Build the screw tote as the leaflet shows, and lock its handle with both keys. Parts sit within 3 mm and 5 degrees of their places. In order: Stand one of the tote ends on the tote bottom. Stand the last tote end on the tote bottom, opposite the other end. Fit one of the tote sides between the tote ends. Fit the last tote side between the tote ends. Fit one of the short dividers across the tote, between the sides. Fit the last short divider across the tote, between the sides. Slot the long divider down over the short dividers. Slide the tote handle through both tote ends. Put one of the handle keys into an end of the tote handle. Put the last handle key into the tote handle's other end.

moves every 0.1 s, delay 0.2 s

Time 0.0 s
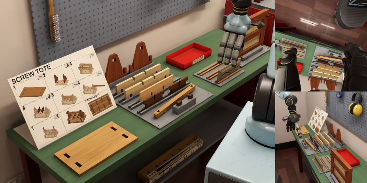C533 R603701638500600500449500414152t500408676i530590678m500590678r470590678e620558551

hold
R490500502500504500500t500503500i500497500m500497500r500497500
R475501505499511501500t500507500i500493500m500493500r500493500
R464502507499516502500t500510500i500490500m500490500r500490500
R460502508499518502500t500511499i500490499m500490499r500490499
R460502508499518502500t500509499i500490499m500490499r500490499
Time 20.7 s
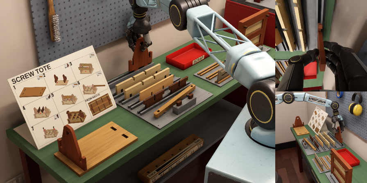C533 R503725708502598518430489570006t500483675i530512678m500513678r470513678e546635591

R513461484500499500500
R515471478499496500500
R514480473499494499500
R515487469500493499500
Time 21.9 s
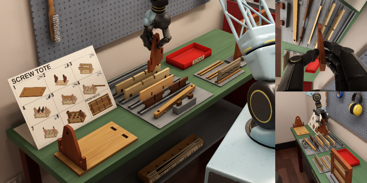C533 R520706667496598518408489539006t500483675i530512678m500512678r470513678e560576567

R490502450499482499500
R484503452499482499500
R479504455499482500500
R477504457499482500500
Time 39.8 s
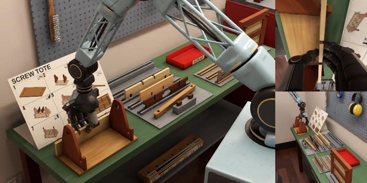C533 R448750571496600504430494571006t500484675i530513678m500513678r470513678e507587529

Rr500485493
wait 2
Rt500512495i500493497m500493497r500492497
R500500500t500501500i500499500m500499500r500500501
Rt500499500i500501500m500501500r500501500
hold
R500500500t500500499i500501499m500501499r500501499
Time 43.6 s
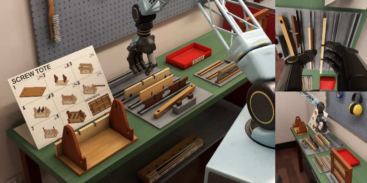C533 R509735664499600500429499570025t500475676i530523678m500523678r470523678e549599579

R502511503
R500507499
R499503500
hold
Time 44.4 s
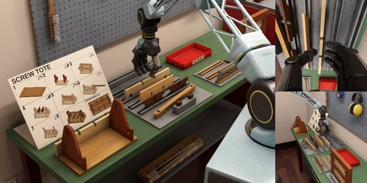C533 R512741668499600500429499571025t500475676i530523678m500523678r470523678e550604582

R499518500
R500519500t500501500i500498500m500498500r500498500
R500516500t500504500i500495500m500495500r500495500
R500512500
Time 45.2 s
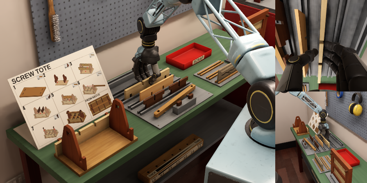C533 R511752668499600500429500571016t500479676i530517678m500518678r470518678e548611584

Rt500504500i500495500m500495500r500495500
Rt500499500i500500499m500498500r500495500
Rt500508497i500495498m500496498r500496498
Rt500518492i500491496m500491496r500492496
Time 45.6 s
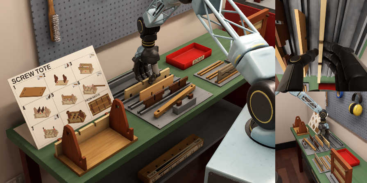C533 R511752668499600500429499571009t500481676i530513679m500513679r470513679e548611584

Rt500526487i500487495m500488494r500489494
Rr500488495
R500498500i500487495m500487495
R500490500t500523489
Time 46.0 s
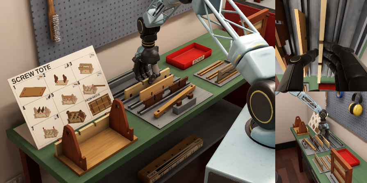C533 R511752668499600500429499571006t500483675i530513678m500513678r470512678e548611584

R500479499
R500466497
R501457494
R502454485
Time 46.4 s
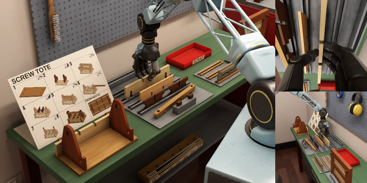C533 R511744667499600500429499571006t500483675i530513678m500513678r470512678e549605582

R503457474
R504466463500500500500
R505474455
R505479451500500501500
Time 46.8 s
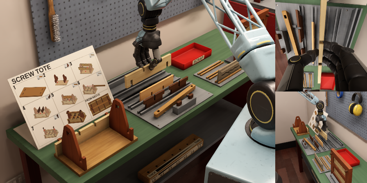C533 R513726657499600501429498570006t500483675i530513678m500513678r470512678e552587572

R505480450
R506481450500500500500
R506481451500500500500
R505481451
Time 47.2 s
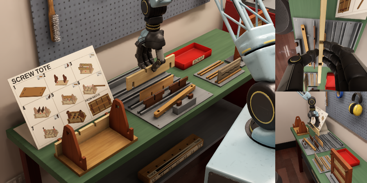C533 R515717635498600502429497570006t500483675i530513678m500513678r470513678e555570557

R505480450500500501500
R504481450
R502482450
R494485451
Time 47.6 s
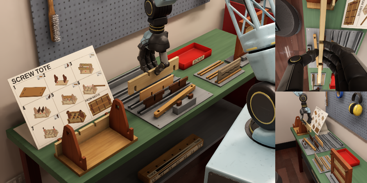C533 R517710616496600504429495570006t500483675i530513678m500513678r470513678e559559545

R486488452500500500500
R476492455
R469496458m500487494r500487494
R464499461
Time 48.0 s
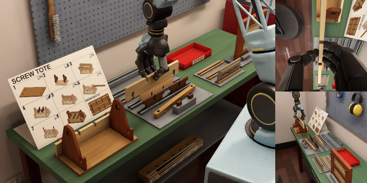C533 R512704593496600504429494570006t500483675i530513678m500513678r470513678e561548527

R463499463
R463499463
R462499463
R462500462
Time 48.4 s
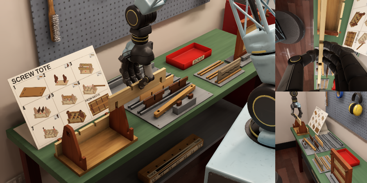C533 R498703578496600504429494570006t500483675i530513678m500512678r470512678e556548521

R463500462
R463503464
R465509466
R472519472
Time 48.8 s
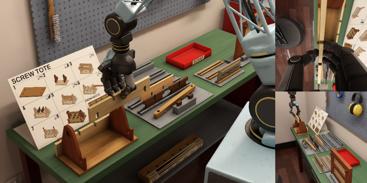C533 R479704559496600504429495571006t500483675i530513678m500512678r470512678e546549513

R480527480
R489533489
R495536495
R499535498
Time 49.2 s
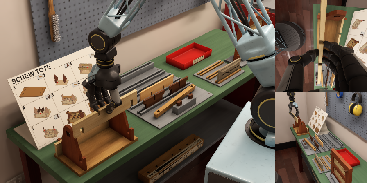C533 R470715550497600504429495570006t500483675i530513678m500512678r470512678e535555512

R500531500
R500522500
R500514500
R501506500
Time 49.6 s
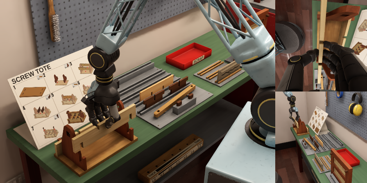C533 R470729549496600503429495570006t500483675i530513678m500512678r470512678e527562516

R501502500
R500500500
R500500500
hold
hold
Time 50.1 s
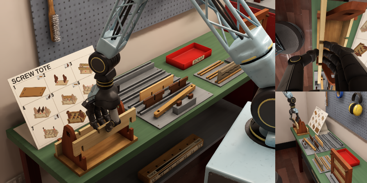C533 R470731549496600503429495570006t500483675i530513678m500512678r470512678e526563517

hold
R500500500
R500503501
R500505502
R500505502500500501500
R500505501
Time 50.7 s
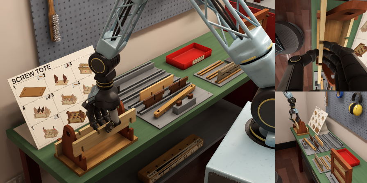C533 R470732550496600503429495570006t500483675i530513678m500512678r470512678e525564518

R500505500
R499505501
R500505501
R501505500
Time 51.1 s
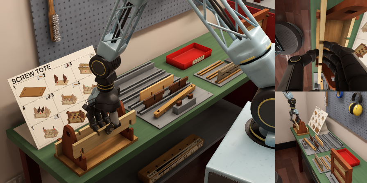C533 R469734550495600503429494570006t500483675i530513678m500512678r470512678e524565519

R500505500
R500505500
R500505500
R500505500
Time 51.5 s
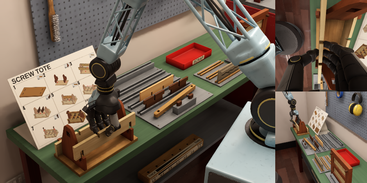C533 R469737550495600503429494570006t500483675i530513678m500512678r470512678e522567520

R500505500
R500505500
R501505500
R501505500
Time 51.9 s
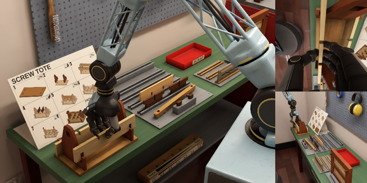C533 R469739550495600503429494570006t500483675i530513678m500512678r470512678e521568520

R500505500
R500505500
R500505500
R500505500
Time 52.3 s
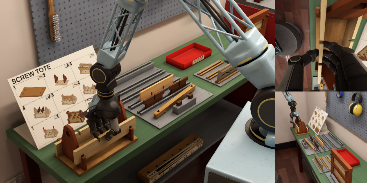C533 R469742550495600503429494570006t500483675i530513678m500512678r470512678e519570521

R500505500
R500505500
R500505500
R500505500
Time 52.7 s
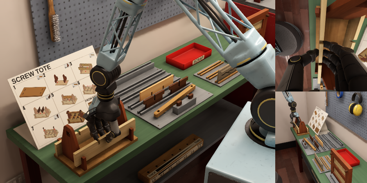C533 R469744550495600503429494570006t500483675i530513678m500512678r470512678e518571522

R500505500
R501506500
R501506500
R500505500
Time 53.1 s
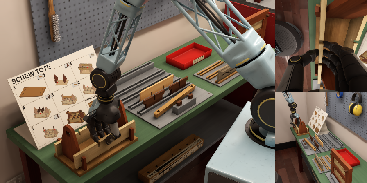C533 R469747550495600503429494570006t500483675i530513678m500512678r470512678e516573523

R500504500
R500505500
R500505500
R500505500
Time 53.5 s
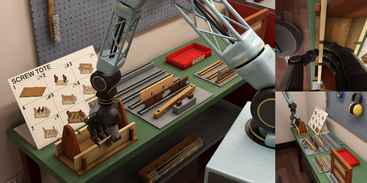C533 R469750550495600503429494570006t500483675i530513678m500512678r470512678e515575523

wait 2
Rt500521491r500488495
Rt500510496i500494498m500494498r500494498
Rt500499500i500500501m500500501r500500501
R500500500i500501500m500501500r500501500
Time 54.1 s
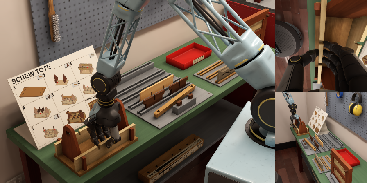C533 R469750550495600503429494570007t500482675i530513678m500513678r470513678e514576524

hold
Rt500500499i500501499m500501499r500501499
R501500500t500499500i500502500m500502500r500502500
R501498500t500495500i500506500m500506500r500506500
R500495500t500491501i500509500m500509500r500508500
R500487500t500493501i500507500m500507500
R500477500t500497500
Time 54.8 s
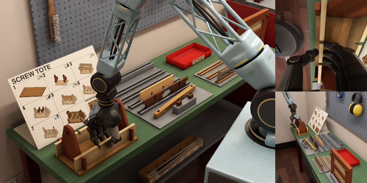C533 R469750550495600503429494570013t500480675i530516678m500516678r470516678e515576524

R500463500
R501453501t500501500
R503448504
R506448510i500498500m500498500r500499500
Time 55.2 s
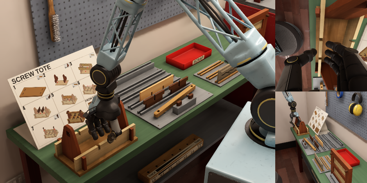C533 R469740550495600504429494570025t500474676i530523678m500523678r470522678e520569520

R511454520t500501500i500499500m500499500
R518463530499500499500t500507498i500496499m500496499r500496499
R523476540t500502500i500499500m500499500r500499500
R526489546499500499500t500505498i500496499m500497499r500498499
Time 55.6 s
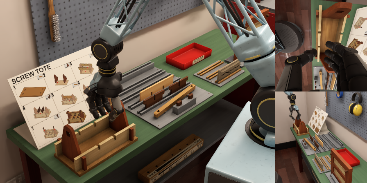C533 R472718554495600504429493570024t500475676i530522678m500522678r470522678e535556516

R528498548t500499501i500501500m500501500r500501500
R529503548499500499500i500501500
R529504548r500501501
R528505547500500499500
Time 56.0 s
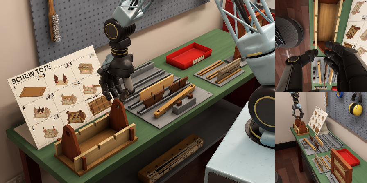C533 R483712573496600502429495570018t500479675i530520678m500520678r470520677e544554524

R528504547
R528504547500500499500
R529504548500500499500
R528505548500500499500
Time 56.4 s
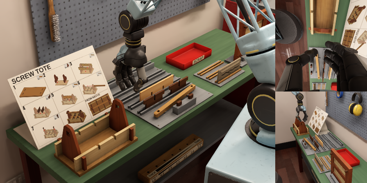C533 R496714594497600501429497570021t500477676i530521678m500521678r470521678e549558536

R528505547500500499500
R527506546500500499500
R525514541
R521523534500501499500
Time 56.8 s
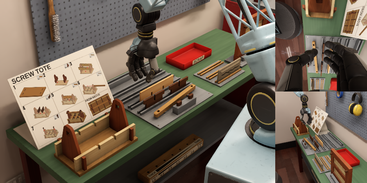C533 R508716616498600501429498570021t500477676i530521678m500521678r470521678e553563548

R514532523
R507537513
R503537505
R501534501
